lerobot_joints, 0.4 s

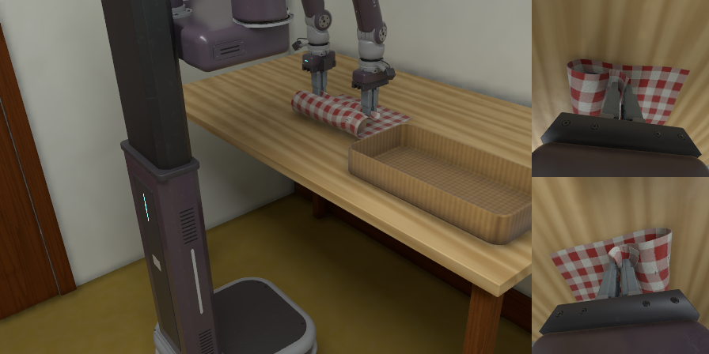R joints -12 56 48 54 0 22 -78, 460 -102 57, -1 0 -100, -100 0 1, 11. L joints -10 58 40 65 0 17 -80, 455 117 59, 0 0 -100, 100 0 0, 11. Torso joints 903. Base. Camera -588 -1183 665, 47 74 -48, 83 -56 -6
{"right_j1.pos": -12.3, "right_j2.pos": 56.4, "right_j3.pos": 48.3, "right_j4.pos": 53.7, "right_j5.pos": 0.4, "right_j6.pos": 22.0, "right_j7.pos": -78.3, "right_grip.pos": 11, "left_j1.pos": -10.4, "left_j2.pos": 58.5, "left_j3.pos": 39.7, "left_j4.pos": 64.9, "left_j5.pos": 0.3, "left_j6.pos": 17.0, "left_j7.pos": -79.7, "left_grip.pos": 11, "t1.pos": 903.1, "forward.pos": 0.0, "left.pos": 0.0, "turn_left.pos": 0.0}

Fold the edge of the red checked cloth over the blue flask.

{"right_j1.pos": -12.2, "right_j2.pos": 55.1, "right_j3.pos": 47.9, "right_j4.pos": 54.2, "right_j5.pos": 0.3, "right_j6.pos": 22.9, "right_j7.pos": -78.4, "right_grip.pos": 30, "left_j1.pos": -10.2, "left_j2.pos": 57.1, "left_j3.pos": 39.3, "left_j4.pos": 65.5, "left_j5.pos": 0.3, "left_j6.pos": 18.1, "left_j7.pos": -79.9, "left_grip.pos": 29, "t1.pos": 903.1, "forward.pos": 0.1, "left.pos": 0.0, "turn_left.pos": 0.0}
